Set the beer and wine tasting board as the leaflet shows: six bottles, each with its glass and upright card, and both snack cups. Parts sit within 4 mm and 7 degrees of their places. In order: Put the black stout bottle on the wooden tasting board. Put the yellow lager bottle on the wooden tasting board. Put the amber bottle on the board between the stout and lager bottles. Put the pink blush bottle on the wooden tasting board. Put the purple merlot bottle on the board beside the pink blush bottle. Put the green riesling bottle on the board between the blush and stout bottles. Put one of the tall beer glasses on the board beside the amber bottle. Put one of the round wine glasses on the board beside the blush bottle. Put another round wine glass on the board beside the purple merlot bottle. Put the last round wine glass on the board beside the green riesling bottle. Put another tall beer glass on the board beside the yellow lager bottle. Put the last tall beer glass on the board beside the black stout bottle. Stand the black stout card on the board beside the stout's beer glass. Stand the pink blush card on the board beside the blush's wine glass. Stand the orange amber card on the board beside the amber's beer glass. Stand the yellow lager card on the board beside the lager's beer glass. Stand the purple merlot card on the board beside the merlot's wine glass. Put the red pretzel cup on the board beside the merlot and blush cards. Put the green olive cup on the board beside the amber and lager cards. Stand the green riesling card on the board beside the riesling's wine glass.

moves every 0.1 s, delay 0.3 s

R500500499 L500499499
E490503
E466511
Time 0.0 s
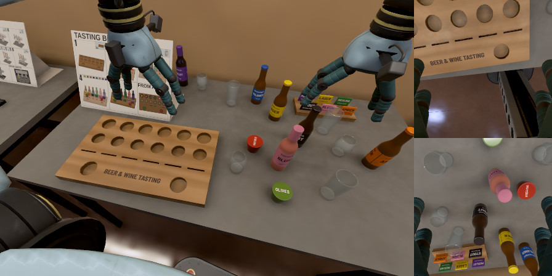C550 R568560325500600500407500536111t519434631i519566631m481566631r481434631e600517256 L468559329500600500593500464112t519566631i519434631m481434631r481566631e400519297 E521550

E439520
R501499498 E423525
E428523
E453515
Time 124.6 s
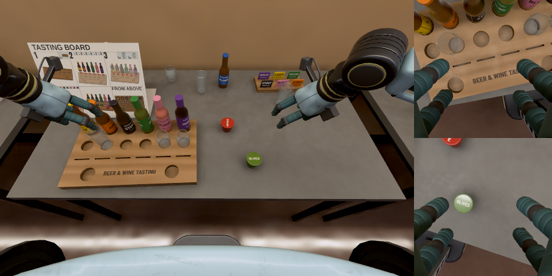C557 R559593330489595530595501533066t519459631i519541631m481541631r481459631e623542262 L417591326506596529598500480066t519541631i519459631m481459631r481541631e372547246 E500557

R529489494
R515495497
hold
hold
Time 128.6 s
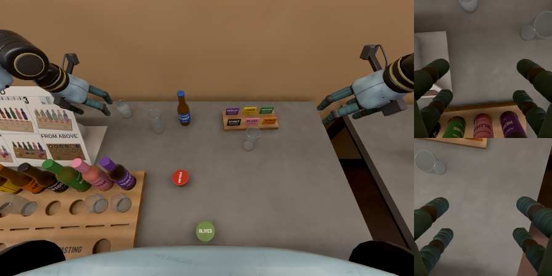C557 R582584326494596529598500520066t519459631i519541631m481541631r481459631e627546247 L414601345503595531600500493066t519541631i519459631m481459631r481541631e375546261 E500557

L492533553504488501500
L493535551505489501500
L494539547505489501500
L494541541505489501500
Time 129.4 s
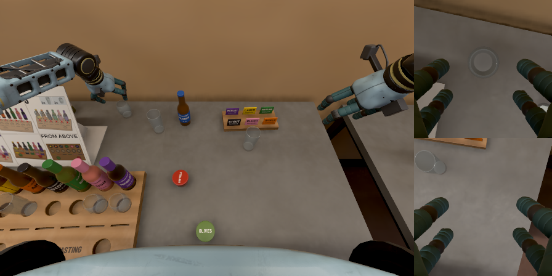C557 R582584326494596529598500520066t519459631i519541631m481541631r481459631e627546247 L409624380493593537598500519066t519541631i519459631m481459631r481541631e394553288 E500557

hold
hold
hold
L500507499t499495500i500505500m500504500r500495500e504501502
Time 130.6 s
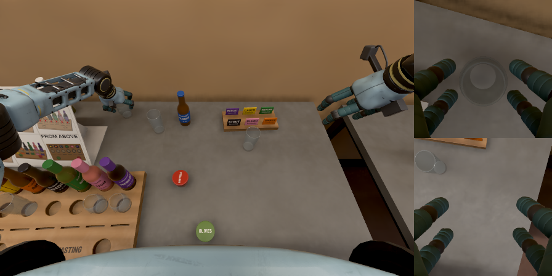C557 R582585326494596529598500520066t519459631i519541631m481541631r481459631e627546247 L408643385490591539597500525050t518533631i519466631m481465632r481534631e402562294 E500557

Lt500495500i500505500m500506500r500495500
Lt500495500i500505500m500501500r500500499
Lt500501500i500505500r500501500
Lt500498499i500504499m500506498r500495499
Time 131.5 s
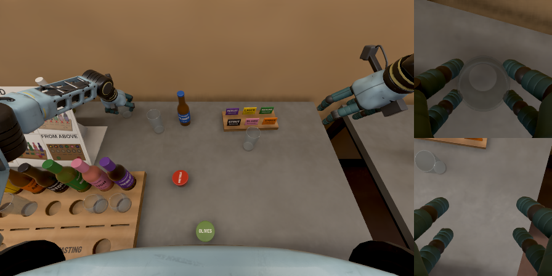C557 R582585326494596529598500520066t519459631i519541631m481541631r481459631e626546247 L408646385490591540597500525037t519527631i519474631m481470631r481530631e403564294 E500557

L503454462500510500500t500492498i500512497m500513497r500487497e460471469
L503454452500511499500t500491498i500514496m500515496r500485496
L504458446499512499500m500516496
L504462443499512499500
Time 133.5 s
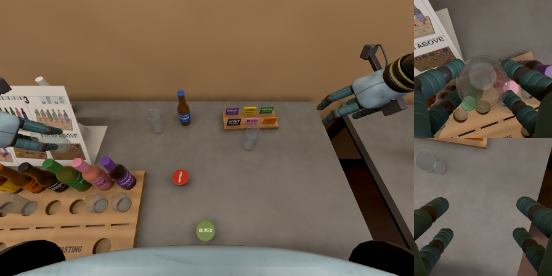C557 R582584326494596529598500520066t519459631i519541631m481541631r481459631e627546248 L401588309513591540595501468034t519524631i519474631m481472631r481528631e376556214 E500557

L487550467499512500500e528511467
L494559475499511500500e523508476
L501562482499511500500e515497482
L505563486500511500500e505482491
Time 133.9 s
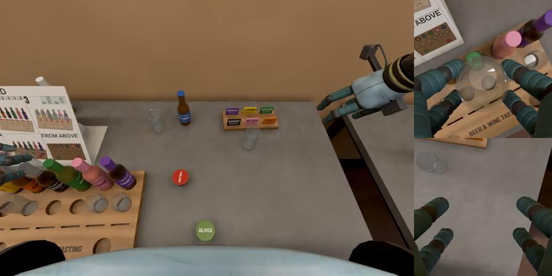C557 R582584326494596529598500520066t519459631i519541631m481541631r481459631e627546248 L393590292519591537589500455034t519524631i519474631m481472631r481528631e386562199 E500557

L507563489500511501500e494468500
L506563492500511501500e487471507
L504557494500510501500e484481515
L502547497500507500500e483486518
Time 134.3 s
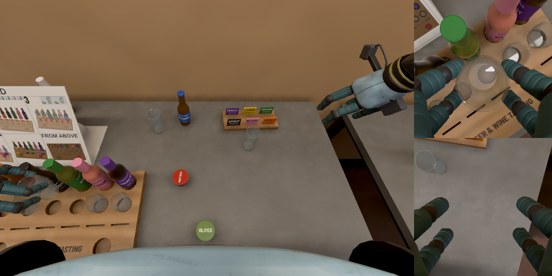C557 R582584326494596529598500520066t519459631i519541631m481541631r481459631e627546248 L392611286524591534582499443034t519524631i519474631m481472631r481528631e392562192 E500557

L500532498500505500500e486489516
L500517498e492493509
L500506499500501501500
hold
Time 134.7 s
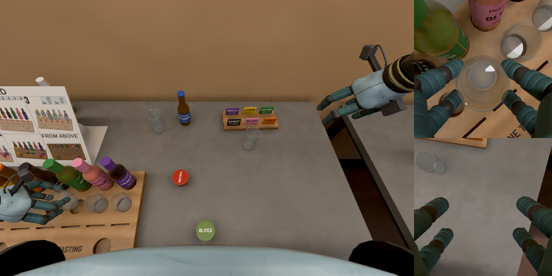C557 R582585326494596529598500520066t519459631i519541631m481541631r481459631e627546248 L394630284527591531576500434034t519524631i519474631m481472631r481528631e387555196 E500557

hold
hold
L500500499
hold
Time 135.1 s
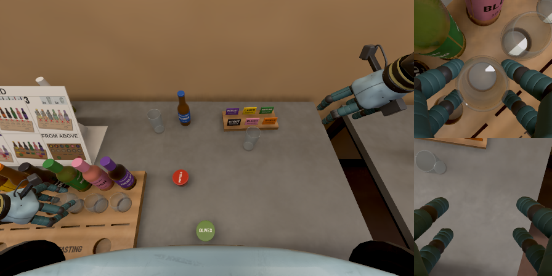C557 R582585326494596529598500520066t519459631i519541631m481541631r481459631e627546248 L394636283528591530573500432034t519524631i519474631m481472631r481528631e385553198 E500557

L500501499
L499502499498500502500
L499506500
L499512500
L500515499
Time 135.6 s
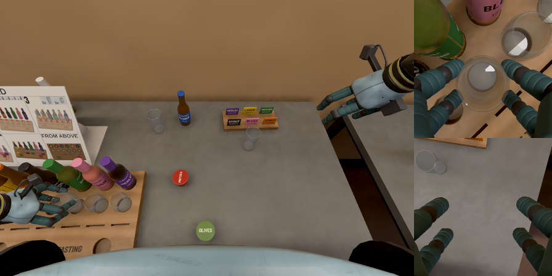C557 R582585326494596529598500520066t519459631i519541631m481541631r481459631e627546248 L394636283528591530573500432034t519524631i519474631m481472631r481528631e385553198 E500557

L500514499
L500509499
hold
hold
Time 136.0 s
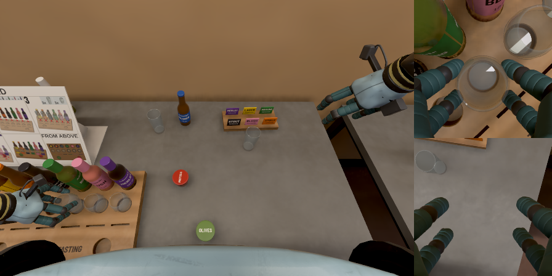C557 R582585326494596529598500520066t519459631i519541631m481541631r481459631e627546248 L393640284526592528573500432034t519524631i519474631m481472631r481528631e383553201 E500557

hold
Lt500496499i500507498m500508499r500492498
L500497499t500501500i500501500m500501500r500501500
L500486499t500502500i500498500m500498500r500502500
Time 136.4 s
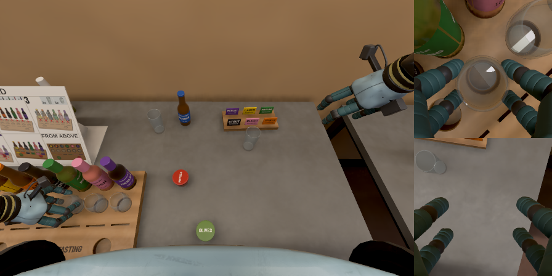C557 R582585326494596529598500520066t519459631i519541631m481541631r481459631e627546248 L393642284526592528573500432034t519524631i519474631m481472631r481528631e383553202 E500557

L500472499500499500500t500504500i500496500m500496500r500504500e508498489
L501455500499496501500t500511500i500489500m500489500r500510500e512495482
L501442501498492501500t500512500i500488500m500491500r500509500e513493482
L498434506498488502500e510491486
L496433511497486502500i500495500e503494496
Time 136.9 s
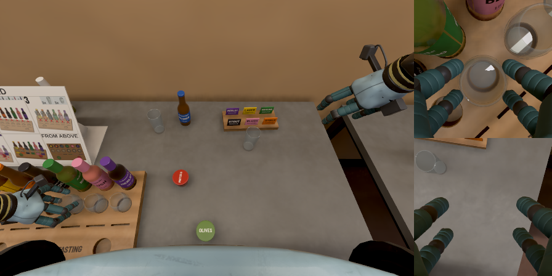C557 R582584326494596529598500520066t519459631i519541631m481541631r481459631e627546248 L393638283526592528574500432038t519527631i519473631m481470631r481530631e384552200 E500557

L496434518497486502500e495497505
L501437525497486501500e486497517
L511445535497485501500e476496533
L520457544497485501500e470497548
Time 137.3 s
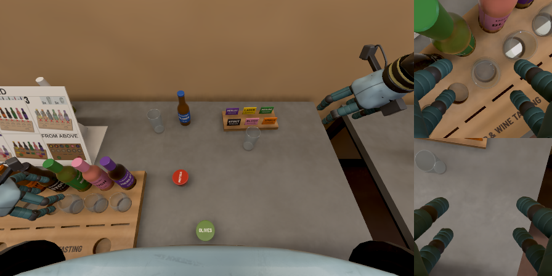C557 R582585326494596529598500520066t519459631i519541631m481541631r481459631e626546248 L393617286521594529581500441060t519538631i519462631m481461631r481538631e387550195 E500557

L528477552497484501500
L531496557498484501500
L532512559498484501500
L532519559498485501500
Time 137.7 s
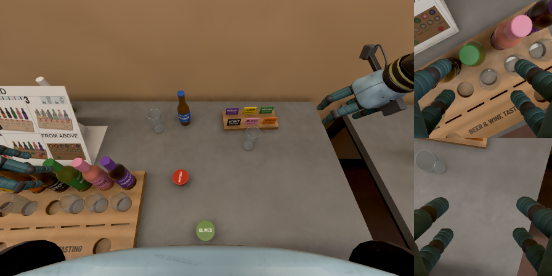C557 R582584326494596529598500520066t519459631i519541631m481541631r481459631e627546248 L395598296514595528590500456061t519539631i519461631m481461631r481539631e381549205 E500557

L533523558498485501500
L534524557498485501500
L537524555498485501500
L539525553498485501500
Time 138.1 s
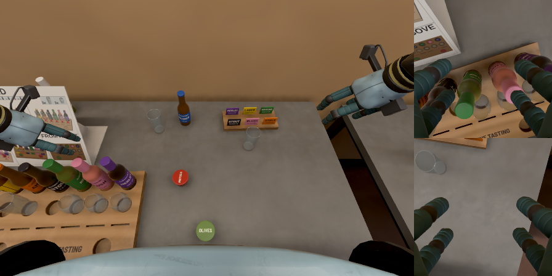C557 R582584326494596529598500520066t519459631i519541631m481541631r481459631e627546247 L405600315508596526596499473061t519539631i519461631m481461631r481539631e372547230 E500557

L543525551498485501500e524510573
L545525549498485501500e531508570
L547524546499485501500e537511565
L549524545499485500500e543512561
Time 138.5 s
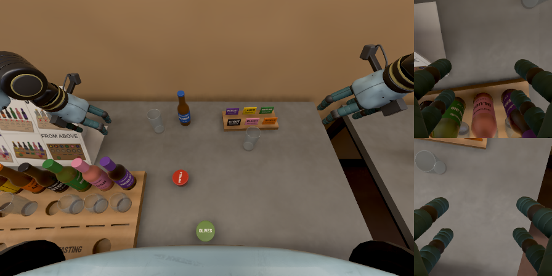C557 R582584326494596529598500520066t519459631i519541631m481541631r481459631e627546247 L416608334503597523600500491061t519539631i519461631m481461631r481539631e374550257 E500557

L549524543498485500500
L548525541498485500500
L540524534499487500500
L530522525500490500500
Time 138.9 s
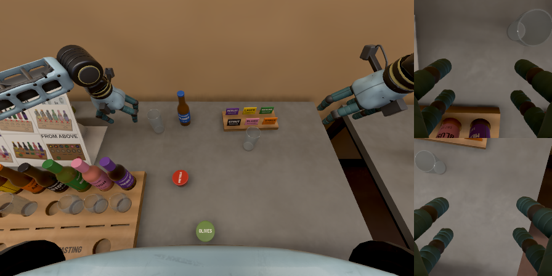C557 R582585326494596529598500520066t519459631i519541631m481541631r481459631e627546247 L432617351498598519600500508061t519539631i519461631m481461631r481539631e386554280 E500557

L517515514
L507507506
hold
hold
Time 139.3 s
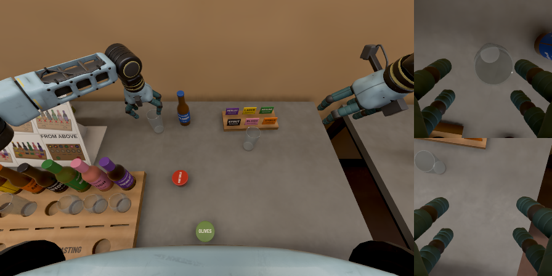C557 R582584326494596529598500520066t519459631i519541631m481541631r481459631e626546246 L444624362496599515597501522061t519539631i519461631m481461631r481539631e401558294 E500557

hold
hold
hold
L499505499500500499500t500495500i500505500m500505500r500495500
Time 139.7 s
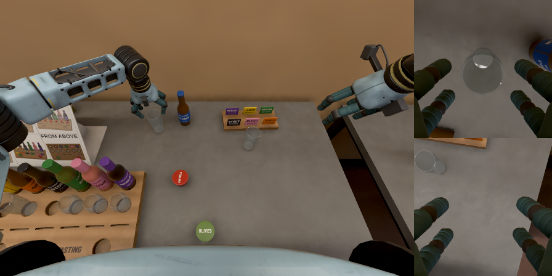C557 R582584326494596529598500520066t519459631i519541631m481541631r481459631e626546247 L448627365495599516597501526061t519539631i519461631m481461631r481539631e404559296 E500557

L499511498
L499517498t500495500i500505500m500505500r500495500
L499519499t500495500i500505500m500505500r500495500
L499519499t500495500i500505500m500505500r500495500
L499515499t500495500i500505500m500505500r500495500
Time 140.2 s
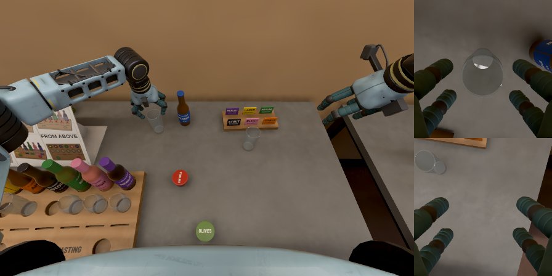C557 R582584326494596529598501520066t519459631i519541631m481541631r481459631e626546247 L447628365496599516597500526055t519535631i519464631m481464631r481536631e404560295 E500557

L499509498t500496500i500505500m500505500r500495500
L499504498t500496500i500505500m500505500r500495500
Lt500496500i500505500m500505500r500495500
Lt500496500i500505500m500505500r500495500
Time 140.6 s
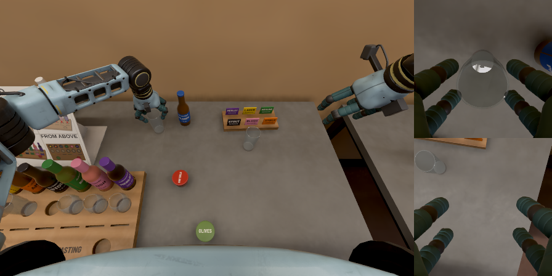C557 R582584326494596529598500520066t519459631i519541631m481541631r481459631e626546247 L447634365496599516597500526046t519531631i519468631m481468631r481532631e405563295 E500557

Lt500501500i500501500m500505500r500495500
Lt500499500i500503499m500503499r500497499
Lt500495499i500509498m500508498r500492498
Lt500492498i500512497m500510497r500489497
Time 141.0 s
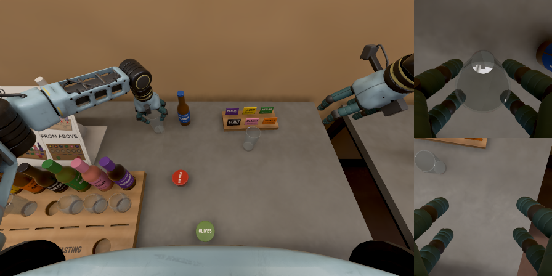C557 R582584326494596529598501520066t519459631i519541631m481541631r481459631e626546247 L447636365496599516597500526037t519527631i519473631m481474632r481526631e405563295 E500557

L499493499m500510497
L498481498e496489500
L493466496500501500500
L485453491500502500500
L475448486i500512497m500511497r500488497
L465449481500502500500t500492498i500513496m500513496r500486496
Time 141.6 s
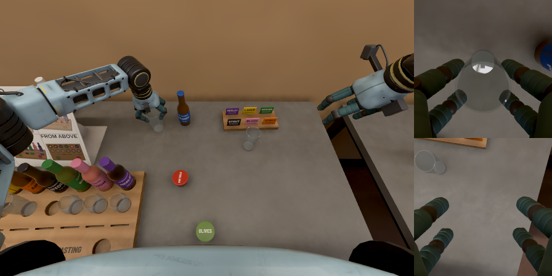C557 R582584326494596529598500520066t519459631i519541631m481541631r481459631e626546246 L447634364496599516597500526034t519525630i519475631m481475631r481525631e405562295 E500557

L456454477500502500500t500491498i500515496m500514496r500485496
L450461474499503500500
L446468472e466485463
L444473471499502500500
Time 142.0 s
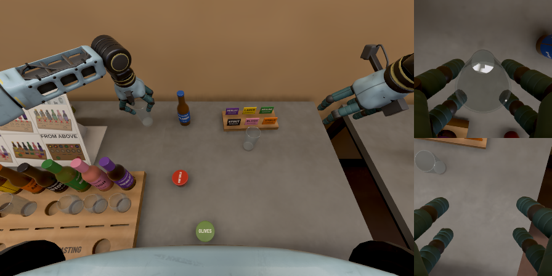C557 R582584326494596529598501520066t519459631i519541631m481541631r481459631e626546246 L440618361496598517597499524034t519525630i519475631m481476631r481525631e396555290 E500557

L443477469499502500500
L443479468499502500500
L443480467499502500500
L444480465499503500500
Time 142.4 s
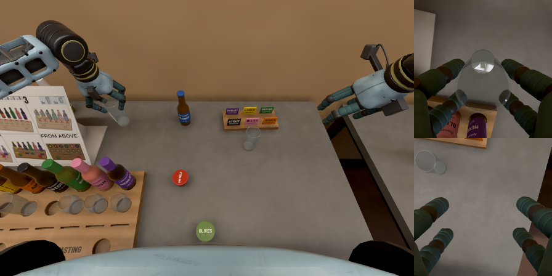C557 R582584326494596529598501520066t519459631i519541631m481541631r481459631e627546247 L421605351497598517598499521033t519524630i519475631m481476631r481525631e384550278 E500557

L444480463
L445480462500502501500
L446480461500502501500
L447480460500502501500
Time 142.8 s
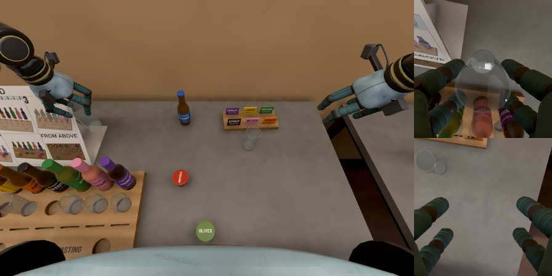C557 R582584326494596529598501520066t519459631i519541631m481541631r481459631e627546247 L402599340498599517598499518033t519524630i519475631m481476631r481525631e376549262 E500557

L449480459499502500500
L450480457499502500500
L451480456499502500500
L452480455499503501500
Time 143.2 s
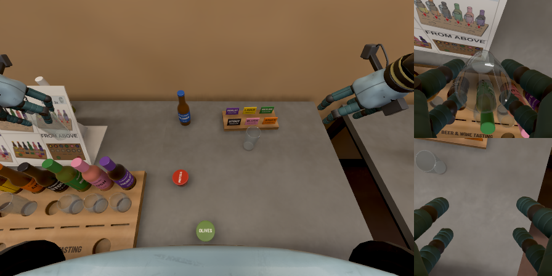C557 R582584326494596529598500520066t519459631i519541631m481541631r481459631e627546247 L386593330498598517599499516033t519524630i519475631m481476631r481525631e372548245 E500557

L453480453e504503463
L454481452500502500500e505503466
L454485451500502500500e507505468
L455492450500502500500e508503470
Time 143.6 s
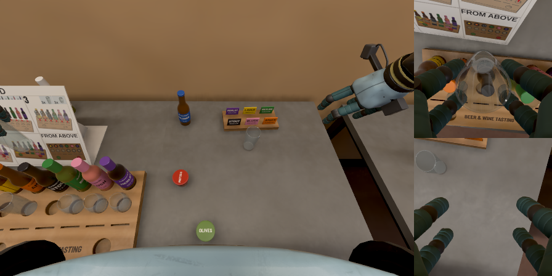C557 R582584326494596529598500520066t519459631i519541631m481541631r481459631e627546247 L368586314498599517599499513033t519524630i519475631m481476631r481525631e372547231 E500557

L456504451499502501500e509504471
L459519454499502501500e510505473
L465534460499502501500
L473547468500502500500
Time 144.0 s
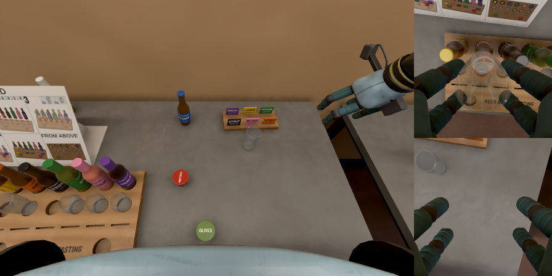C557 R582584326494596529598500520066t519459631i519541631m481541631r481459631e627546247 L352582298499598517599499511033t519524630i519475631m481476631r481525631e375549219 E500557

L480556476500502500500
L486561483500502500500
L491563488500502501500e503508495
L495563491500502501500
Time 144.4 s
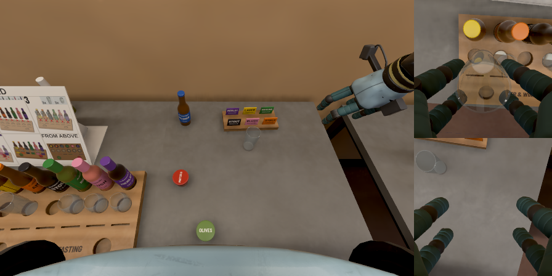C557 R582584326494596529598500520066t519459631i519541631m481541631r481459631e627546248 L341594285500599517600499508033t519524630i519475631m481476631r481525631e378550211 E500557

L497557494
L499547497500502501500
L500532498
L501517499
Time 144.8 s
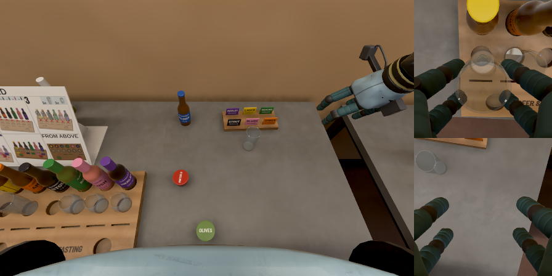C557 R582585326494596529598500520066t519459631i519541631m481541631r481459631e627546248 L337616282500599516600499505033t519524630i519475631m481476631r481525631e379553209 E500557

hold
hold
hold
hold
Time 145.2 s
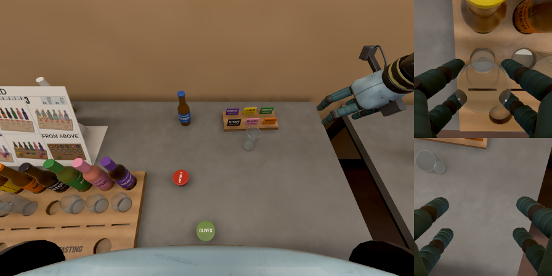C557 R582585326494596529598500520066t519459631i519541631m481541631r481459631e627546247 L337627281500599516600500504033t519524630i519475631m481476631r481525631e378554210 E500557

hold
hold
L501498500
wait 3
L501500499
L501503499499500500500
L501508499
L501513499
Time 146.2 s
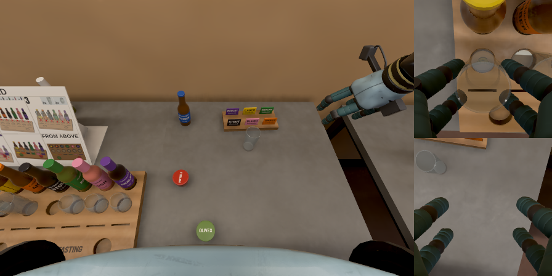C557 R582585326494596529598500520066t519459631i519541631m481541631r481459631e627546248 L337627281499599516600500504033t519524630i519475631m481476631r481525631e378554210 E500557

L501513499
L501511499
L501506499
R501500499 L501502499500500500500
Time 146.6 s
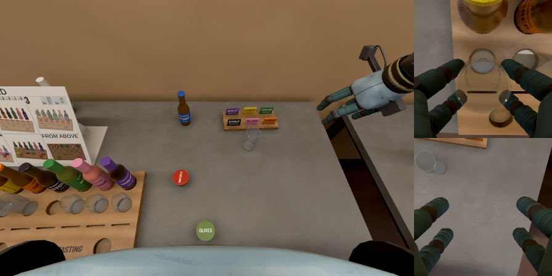C557 R582585326494596529598500520066t519459631i519541631m481541631r481459631e627546247 L337630281500599515600500504033t519524630i519475631m481476631r481525631e378554211 E500557

L501500499
hold
hold
Lt500496499i500507498m500507498r500492498
L501498499t500501500i500499500m500501500r500501500
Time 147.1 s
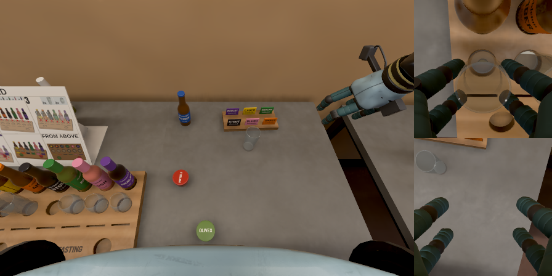C557 R582585326494596529598500520066t519459631i519541631m481541631r481459631e627546248 L337633281500599515600500504035t519525630i519474631m481475631r481526631e377554212 E500557

Lt500502500i500498500m500498500r500502500
L500496499t500504500i500496500m500496500r500504500
L500490499t500510500i500490500m500489500r500510500
L500482499t500514500i500487500m500485500r500513500e502500495
L501472500t500510500i500490500m500489500r500510500e503499493
L501465499i500495500m500494500e503500493
L501465499m500499500
L501470499
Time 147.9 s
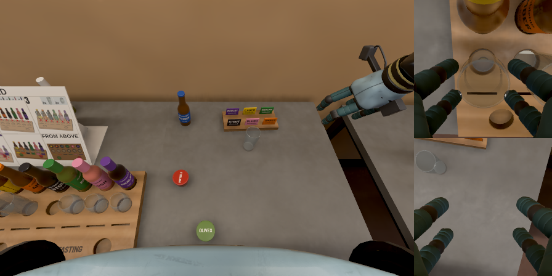C557 R582585326494596529598500520066t519459631i519541631m481541631r481459631e627546248 L337631281500599515600500504047t519532631i519468631m481469631r481531631e378554211 E500557

L501480499
hold
Lt499500501
L500499500
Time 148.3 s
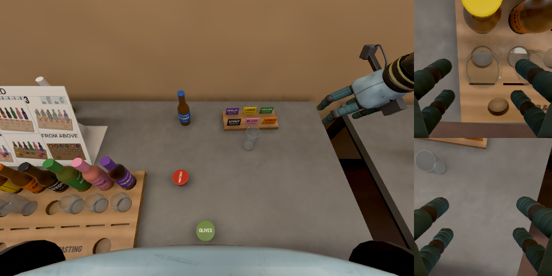C557 R582584327494596529598500520066t519459631i519541631m481541631r481459631e627546248 L337618281499599515600500504062t519539631i519461631m481461631r481539631e379553209 E500557

hold
hold
B500497500
B500486500
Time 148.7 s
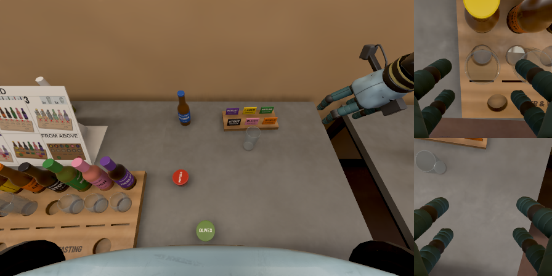C557 R582584326494596529598500520066t519459631i519541631m481541631r481459631e627546248 L337616281500599515600500504062t519539631i519461631m481461631r481539631e379553209 E500557

B500472499
B500459499
B500450499
B500444499
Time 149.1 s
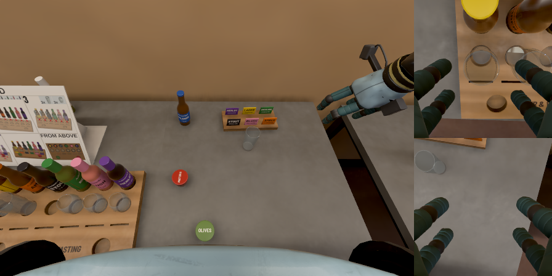C557 R583584326494596529598500520066t519459631i519541631m481541631r481459631e629546248 L338617282500599515600499504062t518539631i519461631m481461631r481539631e381553209 E500557

B500443498
B500447498
B500455499
B500466500
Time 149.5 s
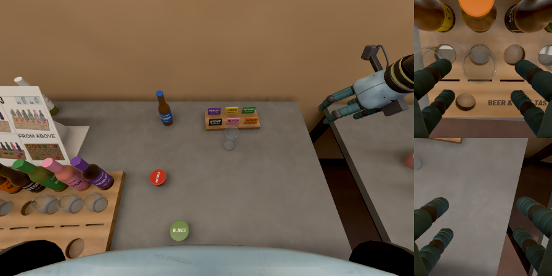C557 R583585326494596529598501520066t519459631i519541631m481541631r481459631e627546247 L338616282499599515600500504062t518539631i519461631m481461631r481539631e379553209 E500557

B500480500
hold
hold
hold
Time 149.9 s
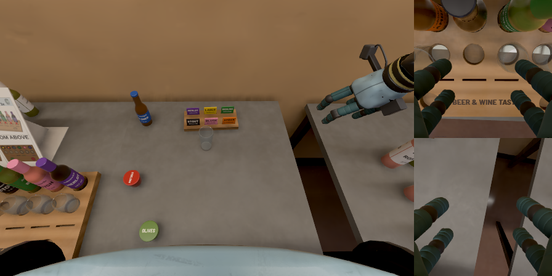C557 R582585326493596529598501520066t519459631i519541631m481541631r481459631e627546248 L337615282499599515600500504062t518539631i519461631m481461631r481539631e379553209 E500557

hold
hold
hold
hold
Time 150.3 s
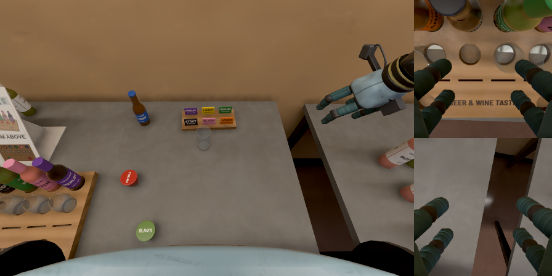C557 R582584326494596529598500520066t519459631i519541631m481541631r481459631e628546248 L337617282500599515600499504062t518539631i519461631m481461631r481539631e379553209 E500557

hold
hold
L503488500500503500500
L510475503500506500500
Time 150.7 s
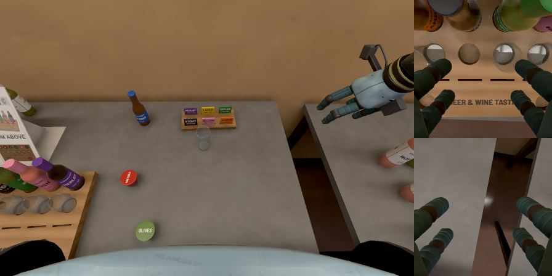C557 R582585326494596529598501520066t519459631i519541631m481541631r481459631e626546248 L337616282500599515600500504062t518539631i519461631m481461631r481539631e378553209 E500557

L525465508500509500500
L540464514500512500500
L552471520500513500500
L560480523500514500500e499499502
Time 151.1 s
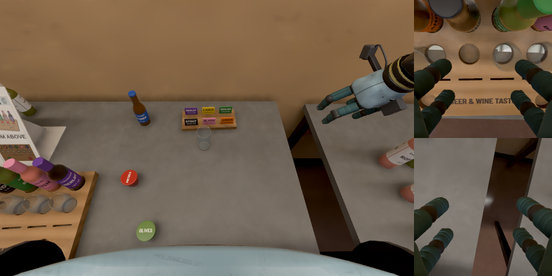C557 R582584326494596529598500520066t519459631i519541631m481541631r481459631e627546248 L338614282500599515600500503062t518539631i519461631m481461631r481539631e379552209 E500557

L564489525500514499500e497502506
L566494525500515499500e495502511
L566497525500515499500e493500515
L566499525500515499500e491498520
